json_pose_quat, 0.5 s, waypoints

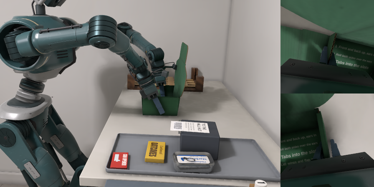R 535 -62 26, 47 -4 -88, 7 -99 8, 22. L 545 151 20, 20 2 -98, 7 -100 0, 2. Base. Camera 519 -1149 410, -6 96 -28, 100 7 2
{"right": {"position": [0.535, -0.062, 0.026], "rotation": [0.031, 0.969, 0.046, 0.242], "gripper": 0.022}, "left": {"position": [0.545, 0.151, 0.020], "rotation": [0.004, -0.994, -0.037, -0.098], "gripper": 0.002}, "base": [0.000, 0.000, 0.000]}

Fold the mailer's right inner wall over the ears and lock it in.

{"right": {"position": [0.536, -0.058, 0.038], "rotation": [-0.011, 0.967, 0.031, 0.254]}, "left": {"position": [0.545, 0.150, 0.018], "rotation": [0.000, -0.996, -0.035, -0.083], "gripper": 0.000}}
